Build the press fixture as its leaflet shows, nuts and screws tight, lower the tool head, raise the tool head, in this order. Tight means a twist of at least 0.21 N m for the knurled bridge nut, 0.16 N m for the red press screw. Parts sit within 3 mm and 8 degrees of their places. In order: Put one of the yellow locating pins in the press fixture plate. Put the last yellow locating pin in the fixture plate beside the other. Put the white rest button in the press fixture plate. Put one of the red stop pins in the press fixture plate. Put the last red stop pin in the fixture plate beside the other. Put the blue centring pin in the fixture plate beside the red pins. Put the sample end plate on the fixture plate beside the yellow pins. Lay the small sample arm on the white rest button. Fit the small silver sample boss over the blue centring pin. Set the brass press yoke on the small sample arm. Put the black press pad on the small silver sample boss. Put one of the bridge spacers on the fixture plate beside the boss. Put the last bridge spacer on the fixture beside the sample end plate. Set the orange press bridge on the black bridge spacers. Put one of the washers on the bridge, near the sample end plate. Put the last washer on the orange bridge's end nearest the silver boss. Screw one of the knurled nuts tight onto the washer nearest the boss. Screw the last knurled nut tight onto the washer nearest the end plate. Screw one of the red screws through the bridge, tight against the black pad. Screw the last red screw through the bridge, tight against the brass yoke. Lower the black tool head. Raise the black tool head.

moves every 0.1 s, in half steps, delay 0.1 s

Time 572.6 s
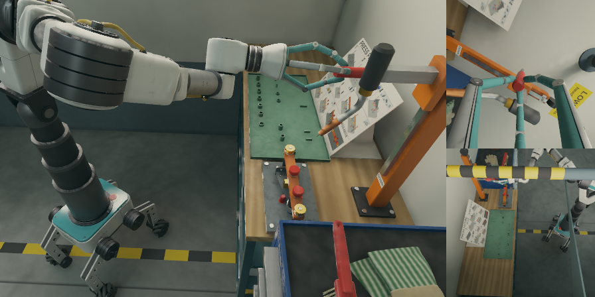C547 R572588406600509496509400499019t500480699i512505698m486506698e450550338

R496434500t500527490i469484485m536481481
R496452500t500531488i465482482m540479478
Rt500535486i461479478m544477474
R496484500t500536485i459478476m546475472
Ri459479477
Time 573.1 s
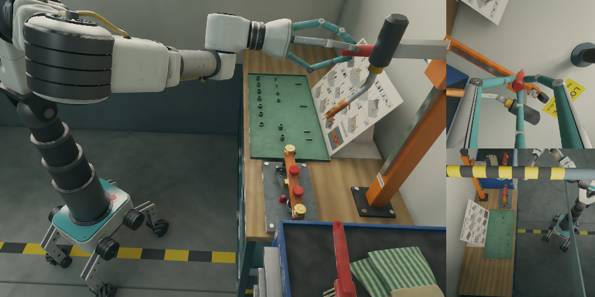C547 R572578406600509496509400499019t500480698i512505698m486506698e448548337

Rt500536485m546476473
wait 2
R496498500t500519494i479490491m525488489
R496504500t500501500i500501500m500500501
R494506501t500499500i501501500m499501500
Rt500499500i501501500m499501500
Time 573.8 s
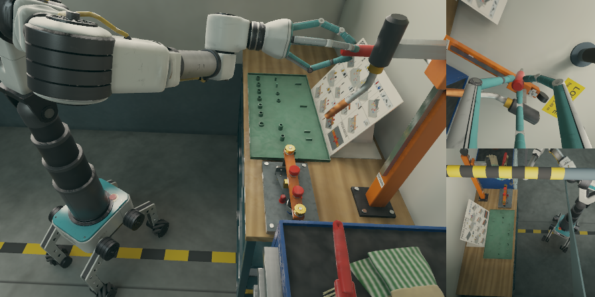C547 R572578406600508496508400499023t500478699i514505699m485506699e448548337

Rt500498500i501500500m499501499
R492502502t500498500i501500500m499500500
R479500501t500492500i511507500m490506500
R461496503i513509500m489508500
R440492504t500496500i510508500m492507500
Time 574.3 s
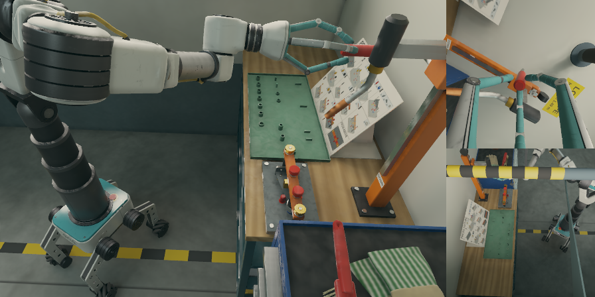C547 R569579406600508496508400499042t500471699i524512699m476512699e447548336

R427490504i502503500m498503500
R432492501t500501501
R445494502m501500501
R468496502
R483496501
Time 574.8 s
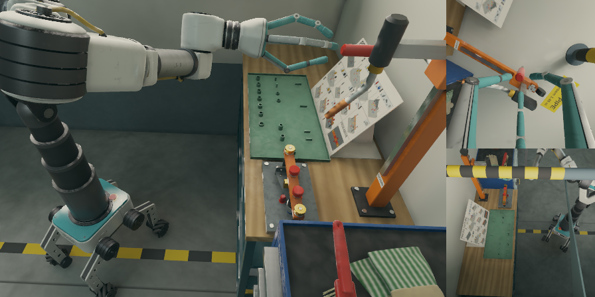C547 R557578406600508496508400499047t500471700i526515699m474515700e442545334

hold
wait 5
R497496504
hold
hold
hold
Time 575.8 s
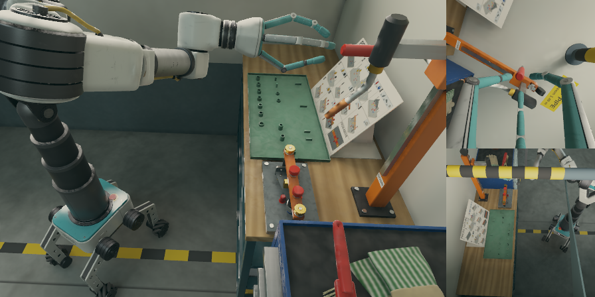C547 R557578406600508496508400499046t500471700i526515699m474515700e441545334

hold
hold
hold
hold
hold
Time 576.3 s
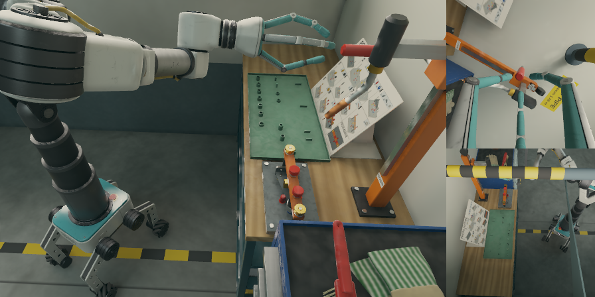C547 R557578406600508496508400499046t500471700i526515699m474515700e441545334

hold
hold
hold
hold
hold
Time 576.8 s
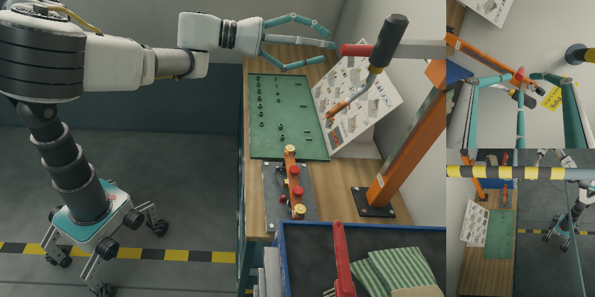C547 R557578406600508496508400499046t500471700i526515699m474515700e441545334

done
